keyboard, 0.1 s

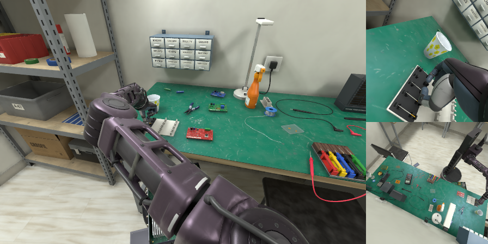R -161 417 620, 6 100 -1, 22 0 97, 5, tips 15 27 90, 15 52 92, 5 37 62, -8 34 56, -18 33 50. Base. Head -54 36. Camera 447, 0 57 82, 100 0 0

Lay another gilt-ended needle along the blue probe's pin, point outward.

> x1
